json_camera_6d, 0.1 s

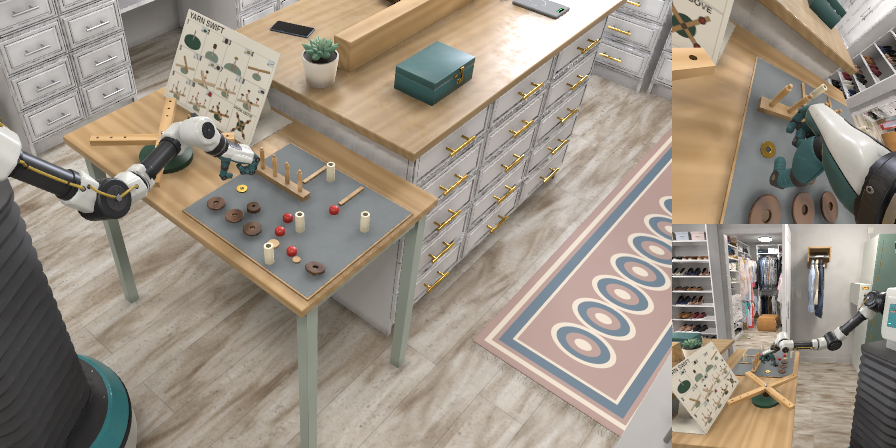R -269 -135 1924, -2 73 69, 88 -31 36, 26, tips 16 18 106, 17 75 108, 6 44 74, -10 40 66, -21 39 60. Base. Camera 2088, 2 -73 -69
{"arm": {"position": [-0.269, -0.135, 1.924], "rotation": [-0.473, -0.612, 0.634, 0.881, -0.312, 0.356], "gripper": 0.026, "thumb": [0.016, 0.018, 0.106], "index": [0.017, 0.075, 0.108], "middle": [0.006, 0.044, 0.074], "ring": [-0.010, 0.040, 0.066], "little": [-0.021, 0.039, 0.060]}, "base": [0.000, 0.000, 0.000]}

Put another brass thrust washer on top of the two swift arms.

{"arm": {"position": [-0.266, -0.124, 1.932], "rotation": [-0.480, -0.609, 0.631, 0.877, -0.315, 0.363], "gripper": 0.027, "thumb": [0.016, 0.018, 0.106], "index": [0.016, 0.075, 0.108], "middle": [0.006, 0.044, 0.074], "ring": [-0.010, 0.040, 0.067], "little": [-0.021, 0.039, 0.059]}, "base": [0.000, 0.000, 0.000]}
